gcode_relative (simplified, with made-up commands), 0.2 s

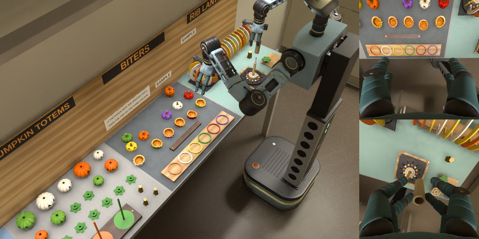R 399 -79 245, 0 0 -100, 36 -93 0, 44, tips 19 -30 131, 19 30 131, -19 19 130, -19 -18 130. L 338 458 339, 0 0 -100, 0 -100 0, 112, tips 19 66 131, 19 -66 131, -19 -66 131, -19 66 131. Base. Camera -385 1499 1514, 44 -50 -75, -76 -64 -2

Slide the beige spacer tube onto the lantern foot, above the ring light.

T1 G91 G1 X-10.1 Y19.1 Z13.3 A0.0 B0.0 C0.0 S44.1
